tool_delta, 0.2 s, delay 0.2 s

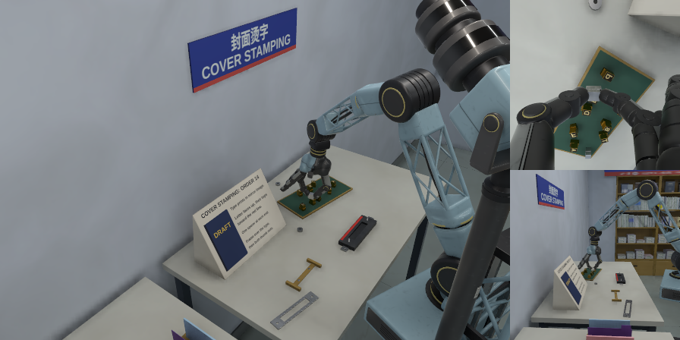R 203 972 1371, -8 100 2, -91 -8 40, 13, tips 0 -21 176, 30 108 170, 0 15 178, -30 105 172. Base. Camera 1067, -1 53 85, 100 2 0

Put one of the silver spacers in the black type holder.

R556401493501501515487t500509497i500501499m500487495r500497501
